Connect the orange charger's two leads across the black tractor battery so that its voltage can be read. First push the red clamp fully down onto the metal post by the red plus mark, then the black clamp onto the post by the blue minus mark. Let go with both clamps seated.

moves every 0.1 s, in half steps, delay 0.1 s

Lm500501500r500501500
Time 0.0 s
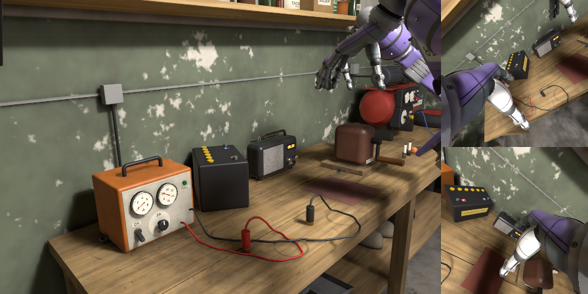C515 R596527530500600500433500574096t515488623i521606624m504606625r487607622e672515540 L579519443500600500567500426096t515512623i521394624m504394625r487393622e612519371

L491506500t500494501i500506501m500506500r500506500
L478516500t500489501i500511501m500512500r500512500
L460530500t500488501i500512501m500512500r500512500
L445540500t500487500i500512500m500512500r500512500
L431548500i500507500m500507500r500506500
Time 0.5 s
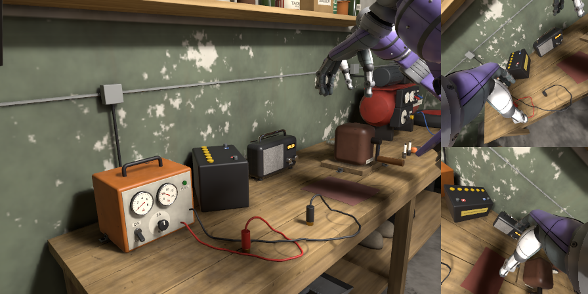C515 R596527530500600500433500574096t515488623i521606624m504606625r487607622e672515540 L571524443500600500567500426076t515499624i521408626m504408625r488407622e608522370

L421556498t500483500i500509500m500505500r500506500
L412564498t500498500i500501500r500502500
L411564499t500494500i500503500m500503500r500504500
L412562498t502474495i500515499m500510499r500503500
L412564498t500502500i500501500m500503500
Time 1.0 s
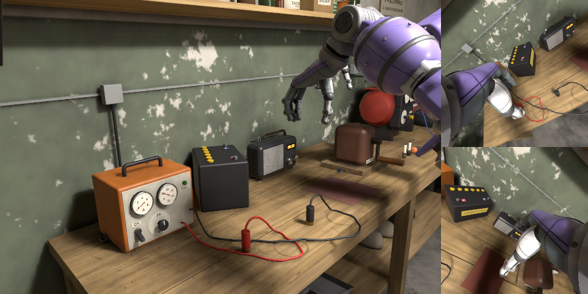C515 R596527530500600500433500574096t515488623i521606624m504606625r487607622e672515540 L549540442500600500567500426050t515482624i521418626m504416625r488414622e596533371

L413564500i500497500
L417566498e469532510
L420572499e470532512
L426576498e472534511
L431586500
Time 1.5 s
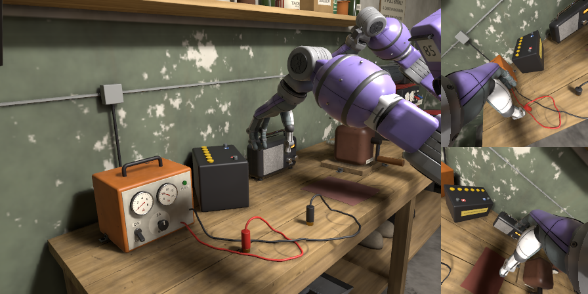C515 R596527530500600500433500574096t515488623i521606624m504606625r487607622e672515540 L528558442501600500567500426060t515491624i521416626m504416625r488415622e587542374

L440588500
L451592499
L460594500
L470592499
L480586501
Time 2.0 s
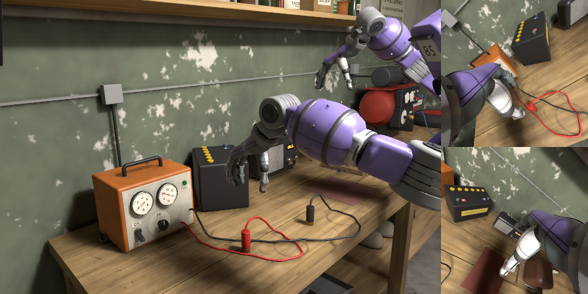C515 R596527530500600500433500574096t515488623i521606624m504606625r487607622e672515540 L516582442500600500567500426060t515491624i521416626m504416625r488415622e584551375

L488570499
L495560498
L497544499
L500534500
L500520500
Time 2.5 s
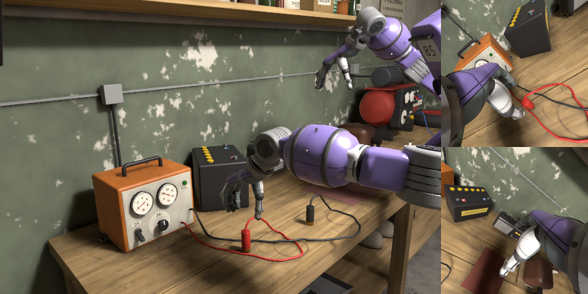C515 R596527530500600500433500574096t515488623i521606624m504606625r487607622e672515540 L514597442500600500567500426060t515491624i521416626m504416625r488415622e585551375

hold
hold
L500502500t500499500m500501500
L501516502t500495500i500504500m500505500r500505500
L501534502
L499550503t500495500i500505500m500505500r500505500
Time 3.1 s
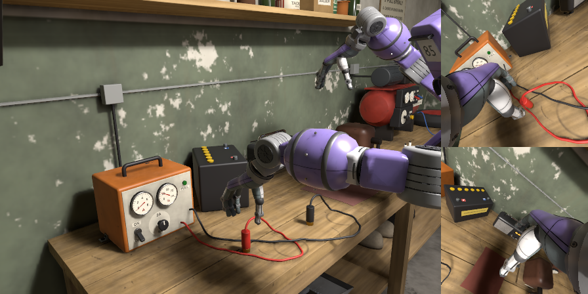C515 R596527530500600500433500574096t515488623i521606624m504606625r487607622e672515540 L514600443500600500567500426055t515488625i521417626m504419625r488417622e585551374

L499558503t500496500i500505500m500505500r500505500
L501558502t500496500i500505500m500505500r500505500
L502548499t500496500i500505500m500505500r500505500
L500534500t500496500i500505500m500505500r500505500
L500524500t500496500i500506500m500505500r500505500
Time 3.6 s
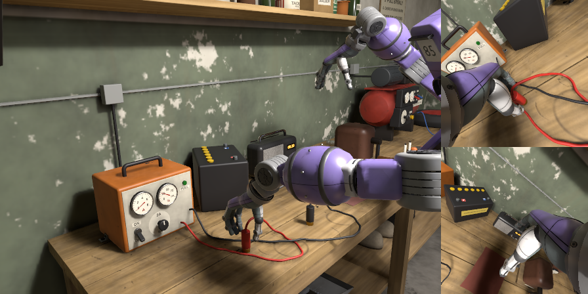C515 R596527530500600500433500574096t515488623i521606624m504606625r487607622e672515540 L514613443500600500567500426042t515482625i521425626m504426625r488425622e583553375

L500514500t500496500i500506500m500505500r500505500
Lt500496500i500506500m500505500r500505500
Lt500495500i500506500m500505500r500505500
Lt500495500i500506500m500505500r500505500
Lt500495500i500506500m500505500r500505500
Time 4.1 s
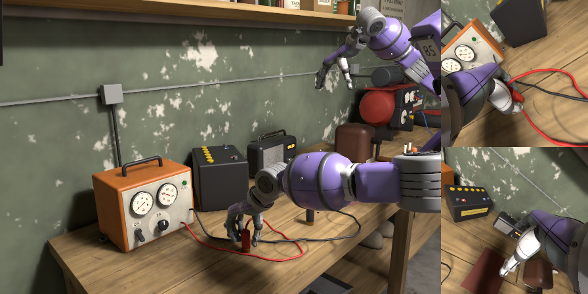C515 R596527530500600500433500574096t515488623i521606624m504606625r487607622e672515540 L514616443500600500567500426027t515476625i521434626m504434625r488433622e583553375

Lt500495500i500506500m500505500r500505500
Lt500495500i500506500m500505500r500505500
Lt499500500i500502500m500505500r500505500
Lt500494498i500504498m500501499r500507500
Lt501486496i500507497m500502498
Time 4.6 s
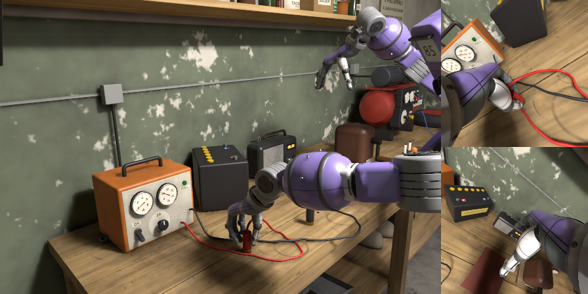C515 R596527530500600500433500574096t515488623i521606624m504606625r487607622e672515540 L514616443500600500567500426019t515474625i521440626m504440626r488441622e583553375

Lt502479493i499510496m500503497
Lm500505498
Li499511496m500507497
Lt501483495
Li500512496
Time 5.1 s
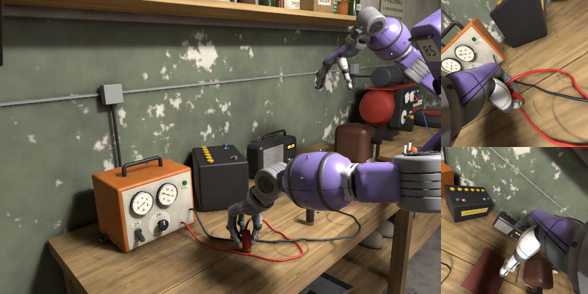C515 R596527530500600500433500574096t515488623i521606624m504606625r487607622e672515540 L514616443500600500567500426015t516469624i521440625m503438625r488445622e583553375

hold
L500498500
L500488504
L499476512
L500460522
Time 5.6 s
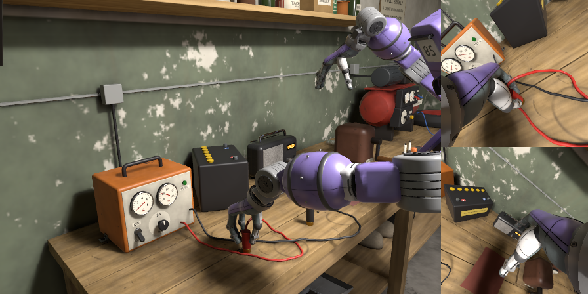C515 R596527530500600500433500574096t515488623i521606624m504606625r487607622e672515540 L514614443500600500567500426014t516469624i522442625m503438625r488445622e583553376

L499442530
L497424539499496498500
L497414544499492498500
L497406548500490500500
L497404548500490500500
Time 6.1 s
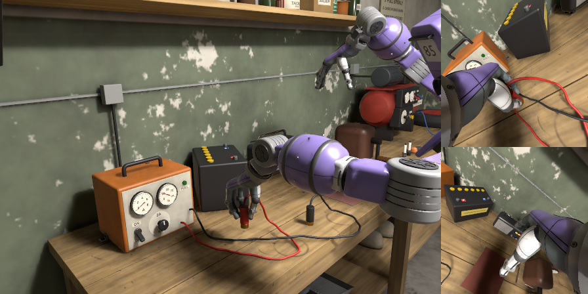C515 R596527530500600500433500574096t515488623i521606624m504606625r487607622e672515540 L514596453501600500570499428014t516469624i522443625m503438625r488445622e577563382

L497406548500488500500e444564591
L497406553498488501500e446528604
L497406562498490501500i498508497m501508497
L496414571498490501500
L496428580498490501500
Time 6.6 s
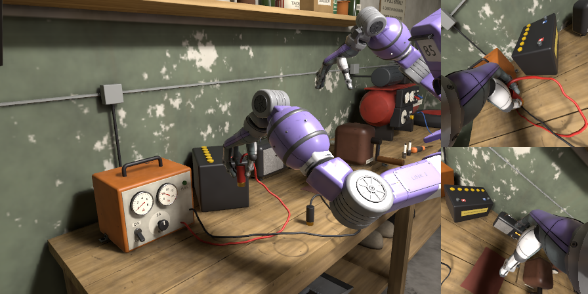C515 R596527530500600500433500574096t515488623i521606624m504606625r487607622e672515540 L513572467501600500576499435014t516469624i521442625m503438625r488445622e564570408

L498436588500490500500
L498454597500490500500
L496472602499490503500
L494488603499490503500
L494498603501490502500
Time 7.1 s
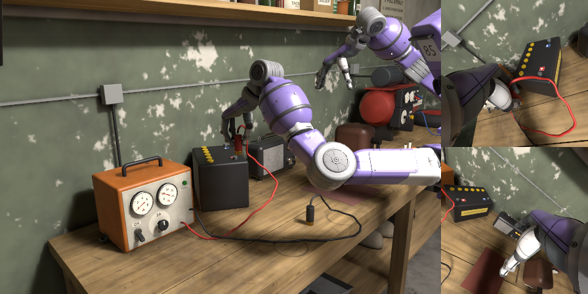C515 R596527530500600500433500574096t515488623i521606624m504606625r487607622e672515540 L512559491500600499582499443014t516469624i521442625m503438625r488445622e562561435

L496510593
L496518580
L497528557
L497532539t500484495i500509497m501509496
L497530526
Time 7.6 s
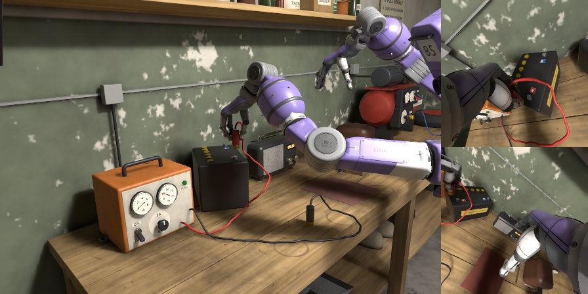C515 R596527530500600500433500574096t515488623i521606624m504606625r487607622e672515540 L511563511500600499584499446014t516469624i521442625m503438625r488445622e564560449

L499524516
hold
L500504500
hold
hold
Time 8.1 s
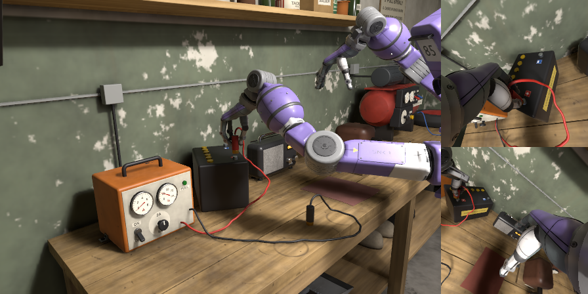C515 R596527530500600500433500574096t515488623i521606624m504606625r487607622e672515540 L511568514500600499584500446014t515469624i521442625m503438625r488445622e564562449

hold
L500502500504500500500
L498506501511500499500
L497508504513500500500
L497508504513500500500
L499508503
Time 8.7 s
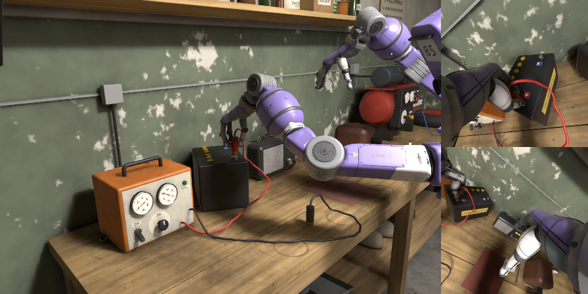C515 R596527530500600500433500574096t515488623i521606624m504606625r487607622e672515540 L511569515500600507584504446014t515469624i521443625m503438625r488445622e564566447

L500508500
hold
hold
L500504500t501480493i499510496m501510496
L500508500t502471488i499516493m501513494
L500514500t503470487
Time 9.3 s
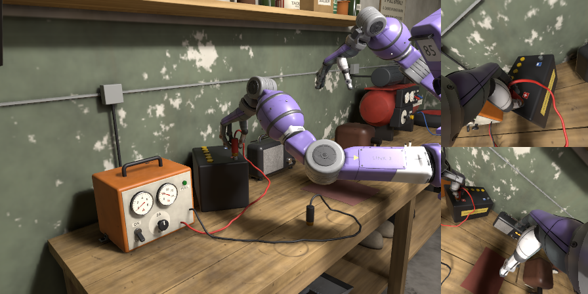C515 R596527530500600500433500574096t515488623i521606624m504606625r487607622e672515540 L511570515500600509584505446013t515469624i522443625m503438625r488445622e564567446

L500518500t503469487i498517493m501514494r500501500
L500524500
L497528499
L497530499
L497532499i499518492m501512496
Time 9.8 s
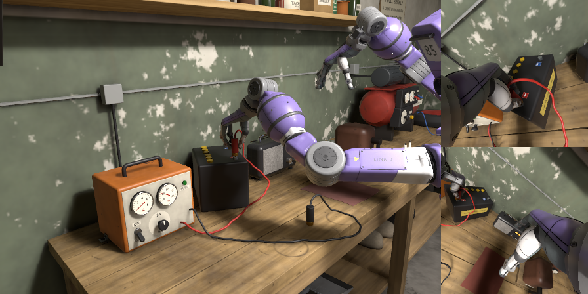C515 R596527530500600500433500574096t515488623i521606624m504606625r487607622e672515540 L511570515499600510584506446012t515468623i521443625m503438625r488446622e564568445

L496534500
L495536498
hold
hold
hold
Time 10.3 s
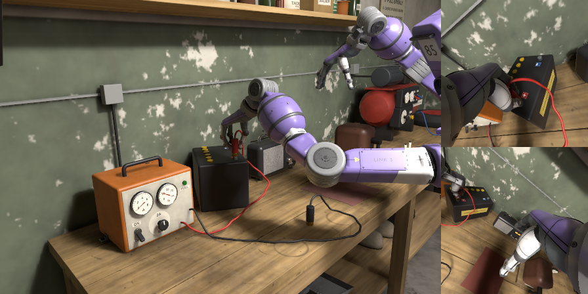C515 R596527530500600500433500574096t515488623i521606624m504606625r487607622e672515540 L511571515499599510584507446012t515467623i520442625m502438625r488446622e563568445

L496504500t503473489i500517493m502511496
L495504498t503475490i500515494m502510497
L496508497t503476491
Lt502476491i500513495m501509497
Lt502477492
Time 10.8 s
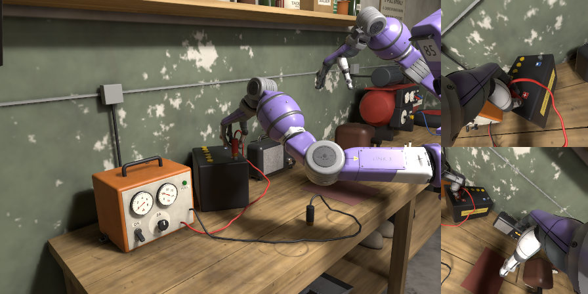C515 R596527530500600500433500574096t515488623i521606624m504606625r487607622e672515540 L511570515500600509584505446013t516468623i522443625m503438626r488446622e564567446

Lt502478492i499513495
Lt501479492i498512495
L497502499
L497496499
hold
L499496498
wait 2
L499498498t501489497i500506498m501505498
L499500498t500499500i500500501m500501500
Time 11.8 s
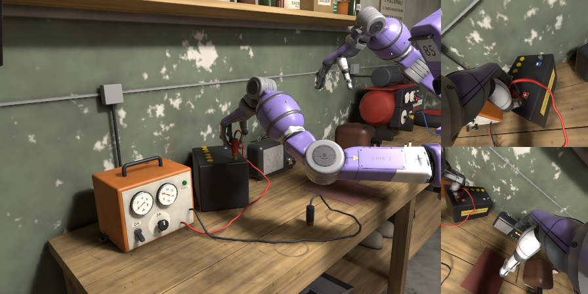C515 R596527530500600500433500574096t515488623i521606624m504606625r487607622e672515540 L511570515500600508584505446015t516469624i521442625m503437626r488446622e564567446

Lt500501500i500499500m500499500r500499500
L499496498t500501500i499499500m500498500r500498500
L499484498t500502499i500498499m500498499r500497500
L499470498t500502499i500498499m500497499r500496500
L500450496t499508500i500489499m500493500r500489500
L503432492t499513500i500482499m500488500r500485500
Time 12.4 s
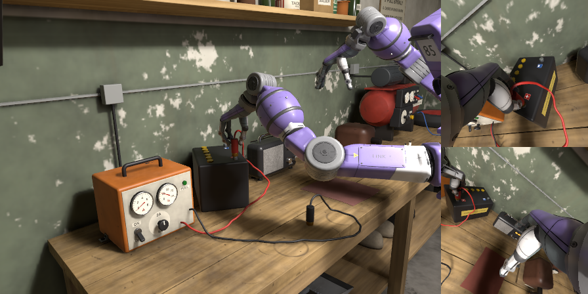C515 R596527530500600500433500574096t515488623i521606624m504606625r487607622e672515540 L510564514500600508584504446024t516473623i521436625m503433625r488441622e564563448

L509414482502500499500t499516501i500479500m501485500r500482500
L519410471504498498500t500513501m501487500r500480500
L538432446509494496500
L559462425516492492500
L570486411518490491500e482538402
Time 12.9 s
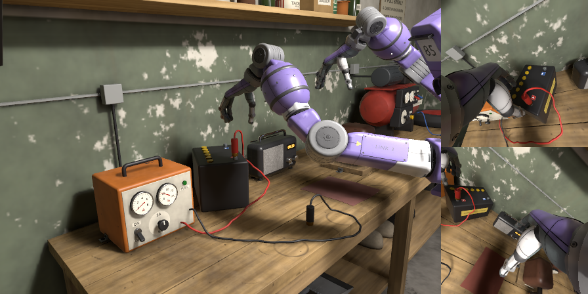C515 R596527530500600500433500574096t515488623i521606624m504606625r487607622e672515540 L518546504503599515586506449060t515491625i521416625m504416626r488416622e563557443

L574496409517490489500e489532385
L574502411519492489500e499518374
L575504412519492489500e512508363
L577510412519490489500e525504359
L576518414518492487500e538510364
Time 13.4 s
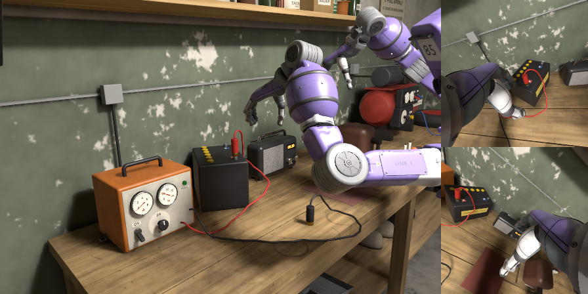C515 R596527530500600500433500574096t515488623i521606624m504606625r487607622e672515540 L537546481508594532591507458060t515491625i521415625m504416626r488415622e564562410

L571528421518492487500e558504358
L563536429516492488500
L558548441515494490500e617450339
L554562451514494491500e641434351
L548578461515492490500e639446388
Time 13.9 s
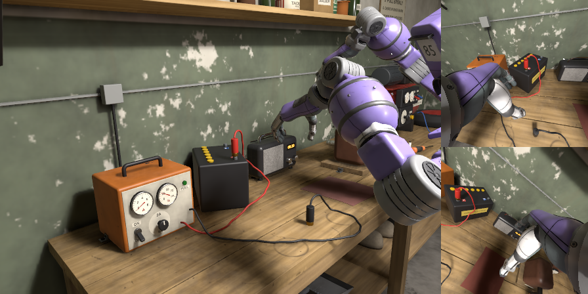C515 R596527530500600500433500574096t515488623i521606624m504606625r487607622e672515540 L553556464512588546594505465060t515491625i521415625m504416626r488415622e587554371

L538596473519492489500e622470421
L529610482521490488500e600488445
L519614493519490489500e567496468
L512608503518492491500e535502485
L507600510514492493500
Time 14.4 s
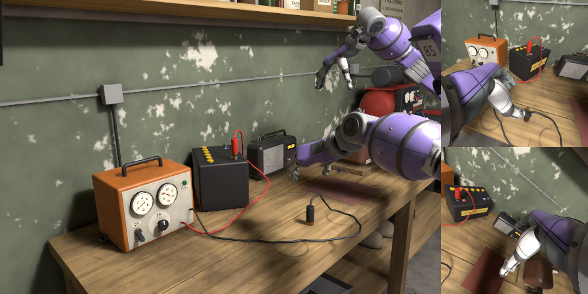C515 R596527530500600500433500574096t515488623i521606624m504606625r487607622e672515540 L560583461515578561596501474060t515491625i521415625m504416626r488415622e609551357

L504586509511494495500
L504574509
L502558508
L502542508
L500528504
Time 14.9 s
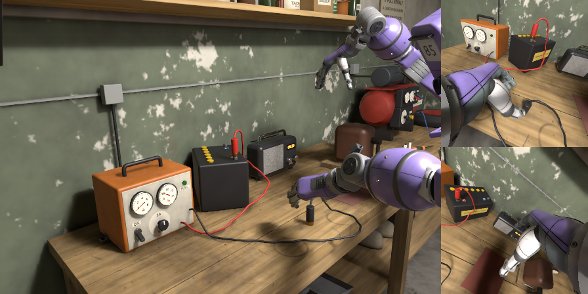C515 R596527530500600500433500574096t515488623i521606624m504606625r487607622e672515540 L561600464516574565597500476060t515491625i521415625m504416626r488415622e607553358

L501514502
hold
hold
L503512510t500499500i500502501m500501500r500501500
L506526522t500495500i500506501m500505500r500505500
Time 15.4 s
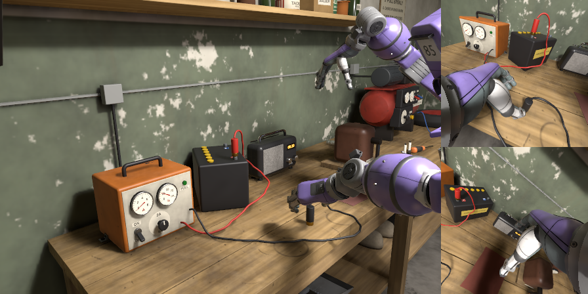C515 R596527530500600500433500574096t515488623i521606624m504606625r487607622e672515540 L561603465516574565597500476060t515491625i521416625m504416626r488415622e605554359

L507538532
L509544536t500496500i500505500m500506500r500505500
L509542536t500496500i500506500m500506500r500505500
L508534530499500498500t500496500i500506500m500506500r500505500
L504526522t500496500i500506500m500506500r500505500
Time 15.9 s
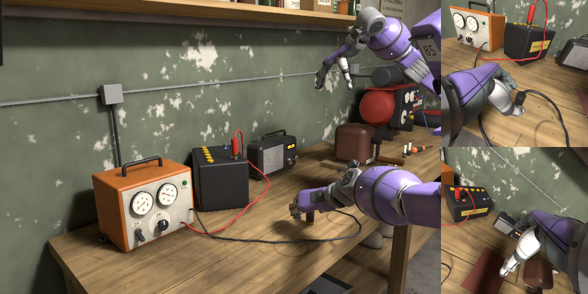C515 R596527530500600500433500574096t515488623i521606624m504606625r487607622e672515540 L563613473516574565597500476044t515484625i521425626m504425626r488423622e595561364

L503518514500500500500t500496500i500507500m500506500r500505500
L502510508t500495500i500507500m500506500r500505500
Lt500495500i500507500m500506500r500505500
Lt499495500i500507500m500506500r500505500
Lt499494500i500507500m500506500r500505500
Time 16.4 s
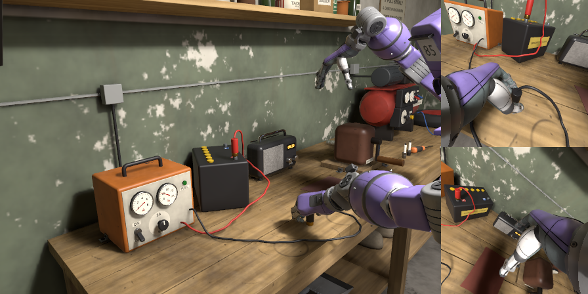C515 R596527530500600500433500574096t515488623i521606624m504606625r487607622e672515540 L564615475516574565597500476028t515478625i521436626m504434626r488431622e592562366

Lt500494500i500507500m500506500r500505500
Lt500494499i500507499m500506499r500505500
Lt500499499i500503499m500506499r500505500
Lt500494498i500504498m500502499r500508500
Lt501486497i499507498m500502499r500510500
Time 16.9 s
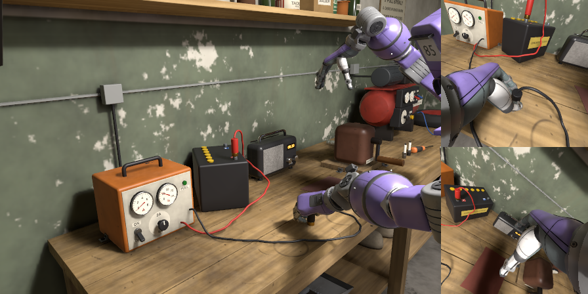C515 R596527530500600500433500574096t515488623i521606624m504606625r487607622e672515540 L564615475516574565597500476019t515475624i521442625m504441626r488439622e592562366

Lt502478494i499510497m500503498
Lt502479494i499511496m500505497
Li499513495m500507497
hold
hold
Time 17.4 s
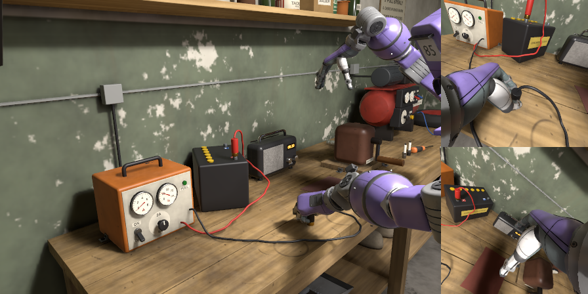C515 R596527530500600500433500574096t515488623i521606624m504606625r487607622e672515540 L564615475516574565597500476016t515472624i521441626m503439625r488447622e592562366

L497490504
L492476511
L486458518
L481444525
L475428532500498500500
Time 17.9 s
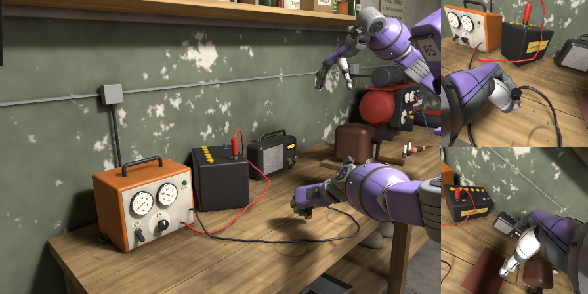C515 R596527530500600500433500574096t515488623i521606624m504606625r487607622e672515540 L561608479516574565597500476016t515472624i520441626m503439625r488447622e590562368

L470416539500496500500
L467406543500492500500
L467406543500490500500
L470404543500490500500
L470406543500490500500
